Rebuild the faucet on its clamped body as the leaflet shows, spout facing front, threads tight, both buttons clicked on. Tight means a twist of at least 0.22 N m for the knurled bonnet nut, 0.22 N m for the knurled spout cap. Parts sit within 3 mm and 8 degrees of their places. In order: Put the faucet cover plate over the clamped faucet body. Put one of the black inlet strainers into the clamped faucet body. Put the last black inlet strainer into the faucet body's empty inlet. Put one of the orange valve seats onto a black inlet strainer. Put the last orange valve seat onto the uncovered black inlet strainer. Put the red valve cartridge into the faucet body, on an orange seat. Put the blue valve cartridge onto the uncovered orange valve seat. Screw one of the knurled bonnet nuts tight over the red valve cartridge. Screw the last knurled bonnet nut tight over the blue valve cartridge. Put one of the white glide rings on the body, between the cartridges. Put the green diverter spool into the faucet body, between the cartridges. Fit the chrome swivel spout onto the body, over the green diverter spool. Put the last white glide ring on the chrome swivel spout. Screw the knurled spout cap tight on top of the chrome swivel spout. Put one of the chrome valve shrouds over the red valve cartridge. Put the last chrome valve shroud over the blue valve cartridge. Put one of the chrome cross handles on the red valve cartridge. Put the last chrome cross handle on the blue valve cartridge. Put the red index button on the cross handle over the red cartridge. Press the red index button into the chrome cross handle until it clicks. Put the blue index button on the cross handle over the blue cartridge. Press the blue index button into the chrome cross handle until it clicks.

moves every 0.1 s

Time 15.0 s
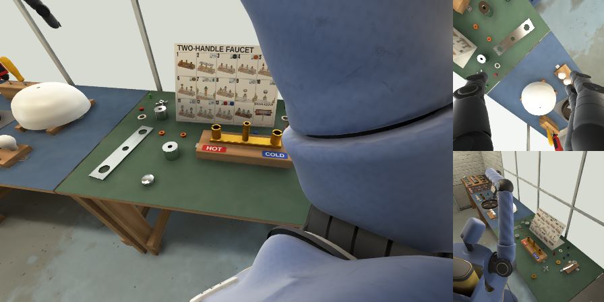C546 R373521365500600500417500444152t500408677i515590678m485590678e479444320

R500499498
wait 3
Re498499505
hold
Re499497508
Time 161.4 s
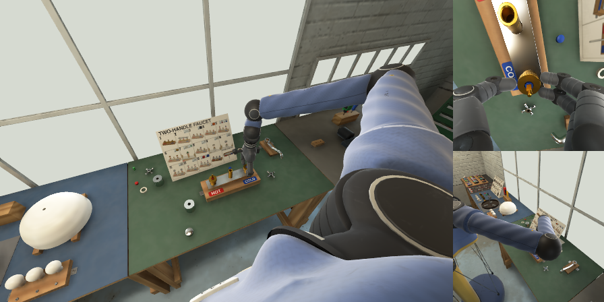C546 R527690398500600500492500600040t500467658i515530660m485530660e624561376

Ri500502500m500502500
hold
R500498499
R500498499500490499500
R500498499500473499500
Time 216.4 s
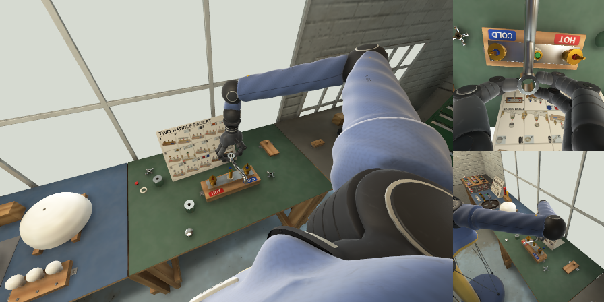C546 R502672399499600494407497463025t500473658i515521661m485520660e605551388

R475505470497500500500
R484507481
R492508490t500516493i500484491
R497504495
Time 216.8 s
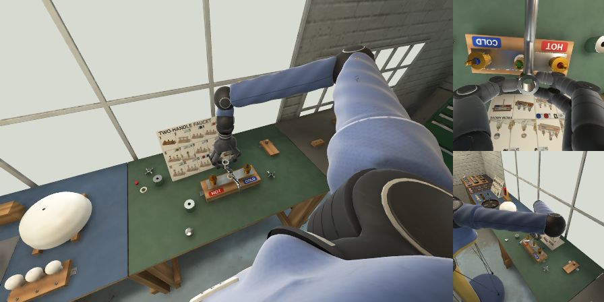C546 R497676392499600493407497463025t500473658i515521661m485520660e599553391

hold
hold
R499498499499500500500
R499498499
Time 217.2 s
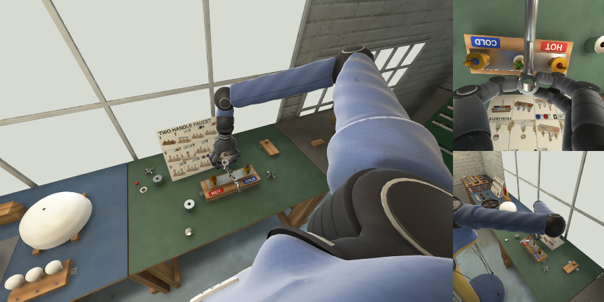C546 R496676392499600492407496463025t500473658i515521661m485520660e598553391

hold
R500498498
hold
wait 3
R508500494498498500500
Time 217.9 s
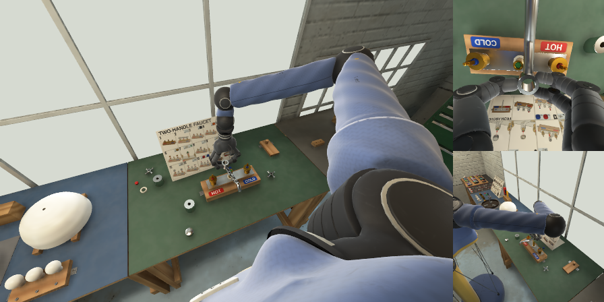C546 R497676392499600492407496463025t500473658i515521661m485520660e598553391

R516503490497497500500
R518503490498498500500i500483490
R514502492498498500500
R506503495
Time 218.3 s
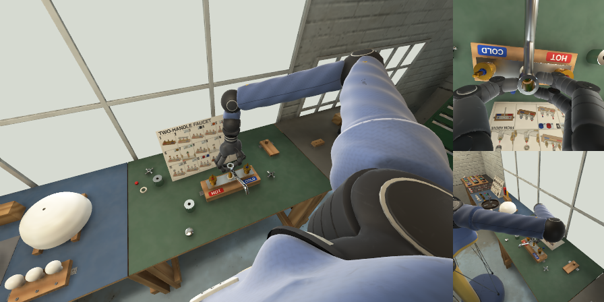C546 R503678388499599488409494459025t500473658i515521661m485519660e604555388

R501504498e500500501
R499505499
R499506499
R500511498
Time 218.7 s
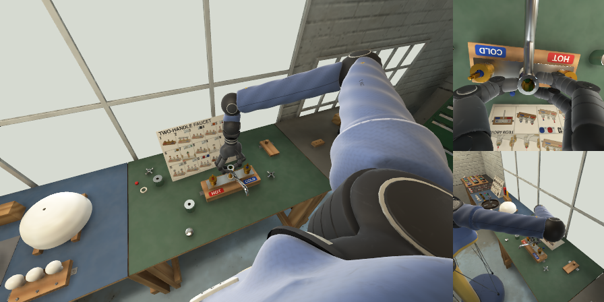C546 R504682388499599488409495459025t500473658i515521661m485519660e604556388

R500516498
R500518498
R500517499
R500513498
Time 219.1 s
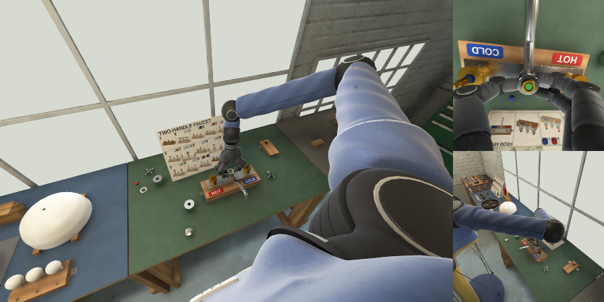C546 R504690388499599488409495460025t500473658i515521661m485520660e602559389

R499508498
hold
R500499498
hold
hold
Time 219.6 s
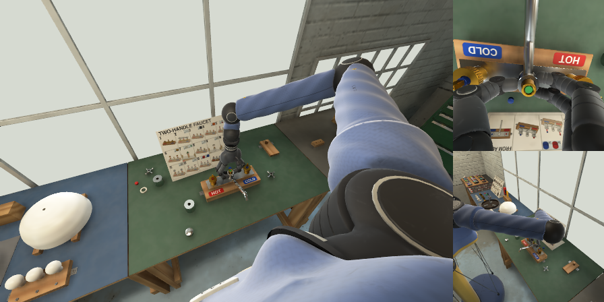C546 R504692388499599488409494459025t500473658i515521661m485520660e602561389

R500499498t500508497i500491495m500492496
Rt500501500i500499500m500499500
Rt500498500i500501500m500501500
Rt500497500i500503500m500503500
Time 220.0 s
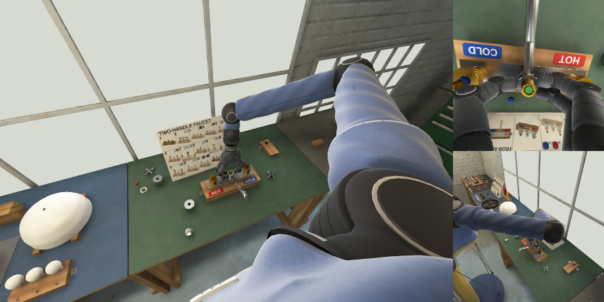C546 R504692388499599488409494459028t500471658i515522662m485520661e602561389

Rt500496500i500504500m500504500
Rt500492502i500510499m500511500
Rt500494501i500510499m500511500
Rt500498500i500507499
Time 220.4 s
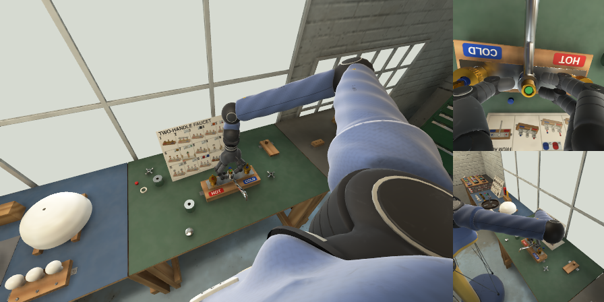C546 R504692388499599488409494459045t500464660i515532661m485531661e602561389

Rt500501499i500502499m500503499
Rt500502499
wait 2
R499488499t500501500i500499500m500499500e503493499
R498475499
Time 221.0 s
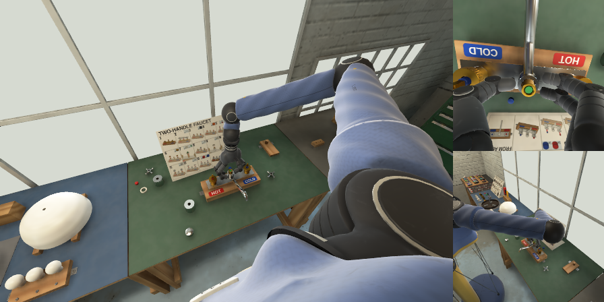C546 R504690388499599488409494460044t500466658i515532660m485532660e602559389

R494461498501499500500
R489454497500498500500
R477457496500496500500e486483506
R465468495500494500500e471486512
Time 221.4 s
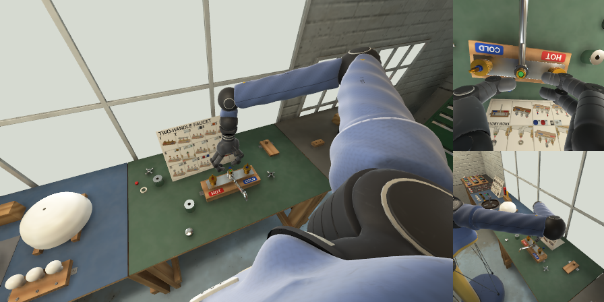C546 R498673388499599489410494457042t500467658i515532660m485531660e600552390

R452486494500492500500e457493518
R444503493500490501500e447501519
R440514492500490501500e442506519
R441517492500490501500e440510515
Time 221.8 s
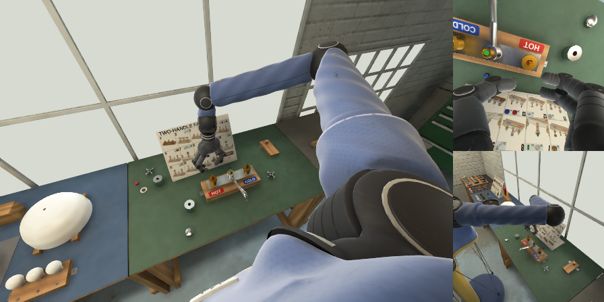C546 R475673385500599488417493445042t500467658i515532660m485531660e577552398

R441514492500490502500
R441515492500489502500
R441515492501489502500e440511506
R440516492501490502500
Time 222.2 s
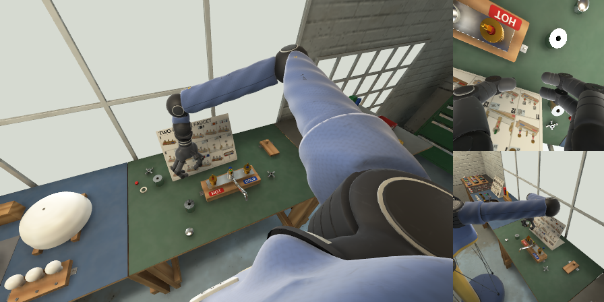C546 R449680382500599488427492432042t500467658i515532660m485531660e550556402

R440515493501490502500
R440516493501490502500e442511496
R440516493501490502500e441509493
R441515493502490502500e441510490
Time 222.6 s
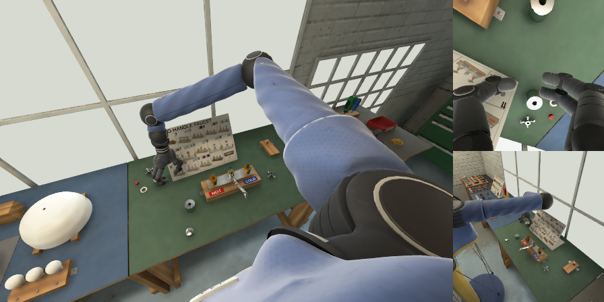C546 R423688380500599488439491421042t500467658i515532660m485531660e523560400

R440515493503489502500e440512487
R441516494504489502500e442512484
R443516496506490502500e441509481
R447514498507491501500
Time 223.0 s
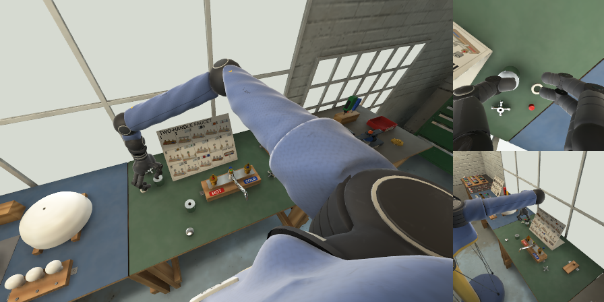C546 R398695378500600493453494412042t500467658i515532660m485531660e496564393

R456515498506493501500
R468516498506495501500
R483513500504497501500
R494511500
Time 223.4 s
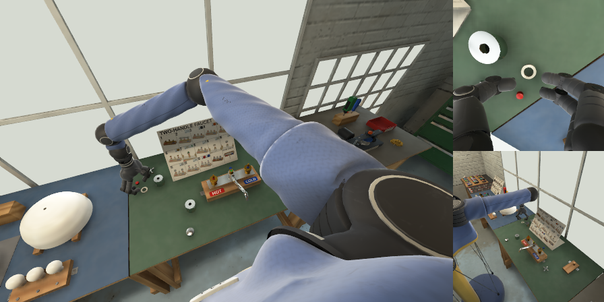C546 R383703378500600499461499408042t500467658i515532660m485531660e481568386

R499506500
hold
hold
R500498499501500500500
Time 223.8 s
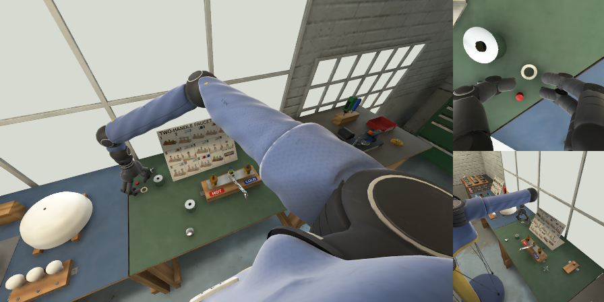C546 R382705378500600500461500408042t500467658i515532660m485531660e480569385

hold
hold
R500499499
hold
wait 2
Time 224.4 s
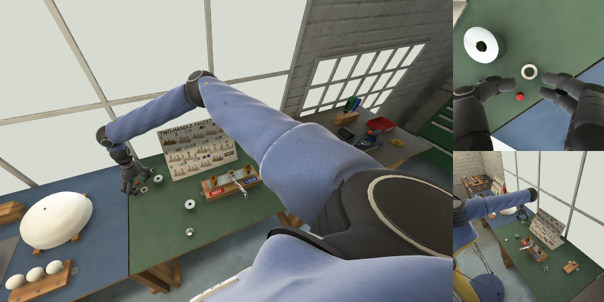C546 R383705378500600500461500408042t500467658i515532660m485531660e480569385

R504508496
R507516494
R506518496
R503513498
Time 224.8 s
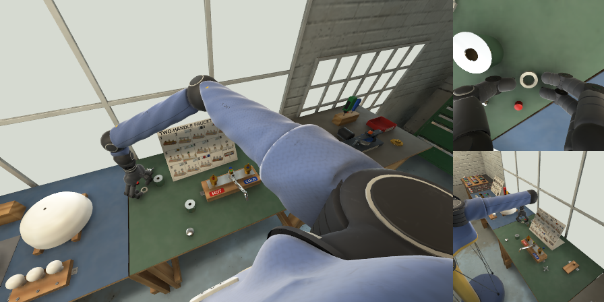C546 R385711377500600500460500408042t500467658i515532660m485531660e481573385

R501506498
hold
R500499498
R500499498
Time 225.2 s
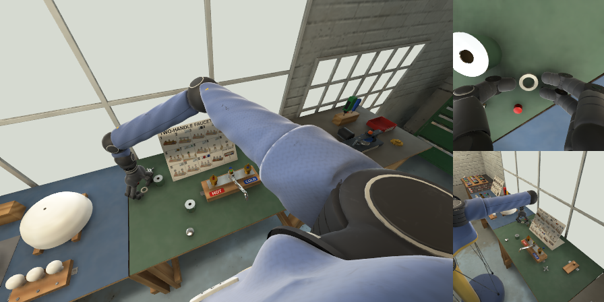C546 R385712377500600500461500408042t500467658i515532660m485531660e481574385

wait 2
Rt500506500i500495500m500495500
hold
Ri500495500m500495500
Rt500503500i500495500m500495500
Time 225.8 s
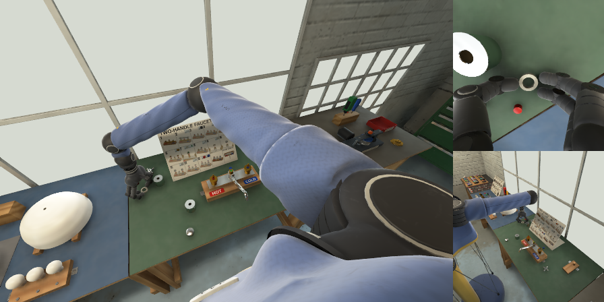C546 R385712377500600500461500408032t500472658i515527660m485527660e481574385

Ri500495500m500495500
Rt500502500i500495500m500495500
Rt500503500i500495500m500495500
Rt500504500i500495500m500495500
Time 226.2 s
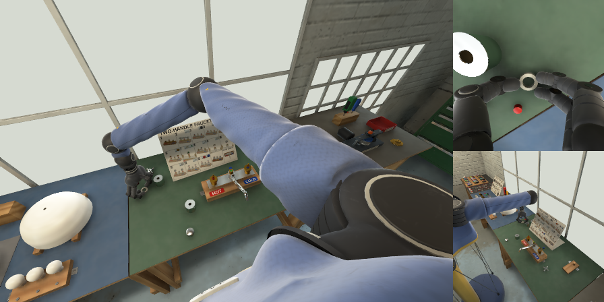C546 R385712377500600500461500408025t500474659i515521660m485522660e481574385

Rt500500499i500500499m500500499
Rt500502498i500499499m500499499
Rt500503497i500498498m500498498
Rt500503498m500498499
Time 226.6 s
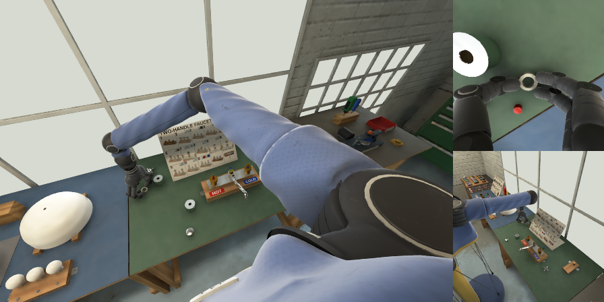C546 R385712377500600500461500408025t500474658i515521660m485521660e481574385

R501493499500499500500t500504499i500496499m500497499
R502483498
R510472497500498500500e509481507
R523464496500496500500e520472513
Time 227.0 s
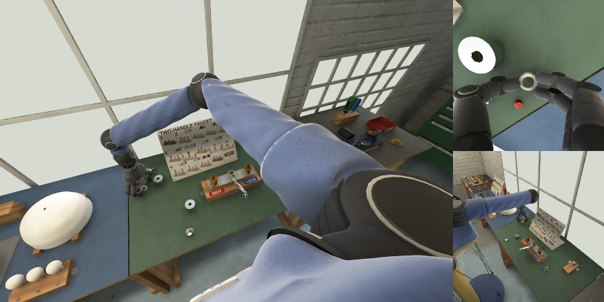C546 R387706376500600500462500407025t500474659i515521660m485521660e484570387

R537462494500493500500e535473518
R547465492500491500500e542476519
R553469491499490499500
R555472491499490499500
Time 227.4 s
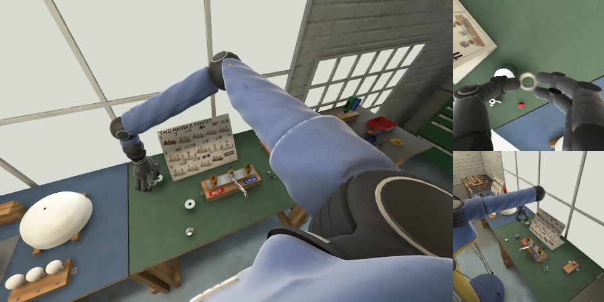C546 R406691374499600501474501403024t500474659i515521660m485521660e502557395

R556474491499489499500
R557474492499489499500e551477511
R558476494500489499500
R558478496500489499500
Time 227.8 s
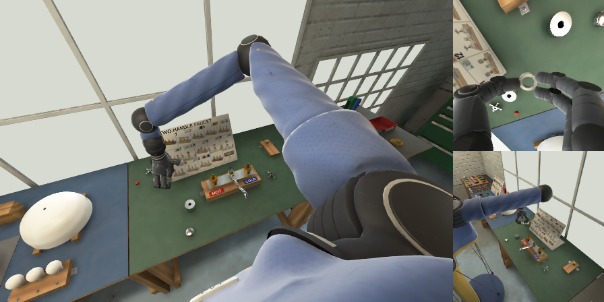C546 R430680371498600501490501400024t500474659i515521660m485521660e524547400

R560481499499488498500
R560483503499488498500e560487502
R560486507499488499500e561488498
R560490510500488499500e566492496
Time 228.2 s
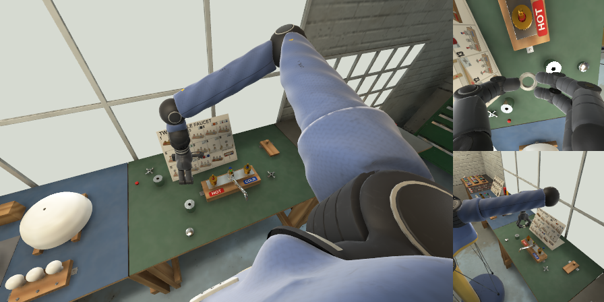C546 R456673373499600500509500400024t500474659i515521660m485521660e551541401

R560494513500488499500e567497493
R559496517500488499500e565499489
R557500518500489499500e564502486
R554502518500489499500e561505484
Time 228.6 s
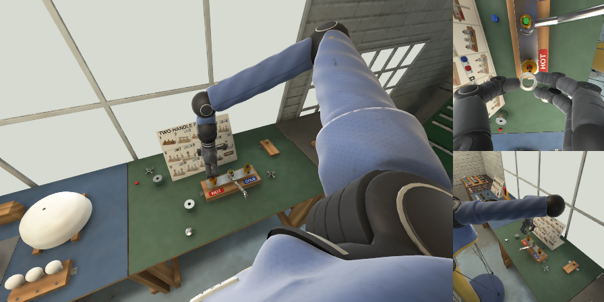C546 R482671380499600500526500404024t500474659i515521660m485521660e579539396

R546505515500491499500e550507485
R535512511500493499500e535509489
R521515507500496499500
R508514503
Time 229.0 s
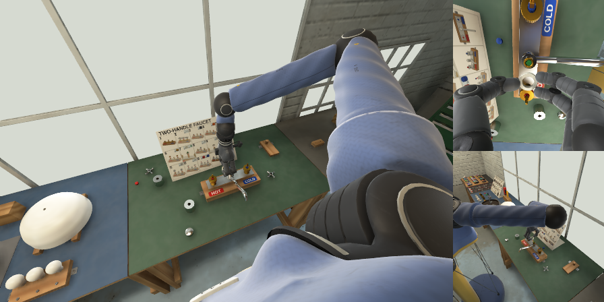C546 R498677386499600499537500407024t500474659i515521660m485521660e595543392

R502510499
R500503498501499500500
hold
hold
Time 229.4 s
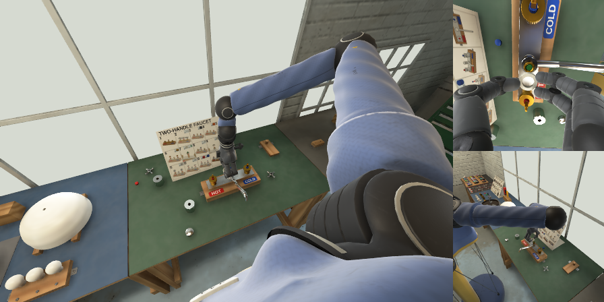C546 R499680386500600500538500407024t500474659i515521660m485521660e595545391

R500498499
hold
hold
hold
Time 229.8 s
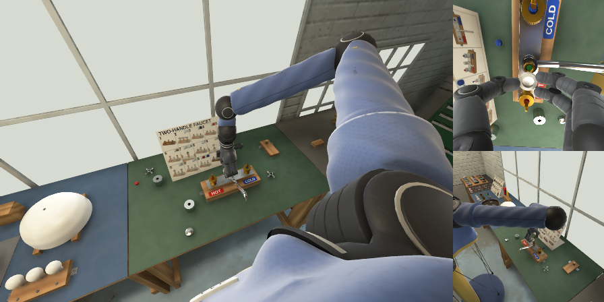C546 R499679386500600500538500407024t500474659i515521660m485521660e595545392

R506500501
R512502503
R513503503
R510502502
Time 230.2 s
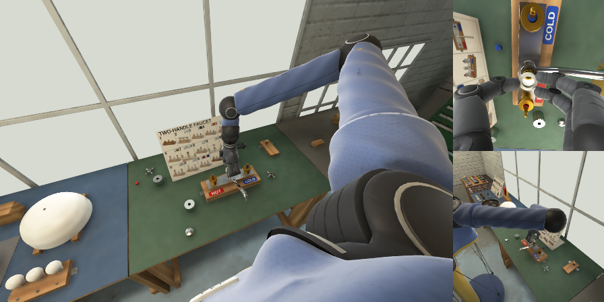C546 R503681388499600500538500407024t500474659i515521660m485521660e599546390

R505502501
R501503499e503507499
R499505498e504511499
R500507499e503512499
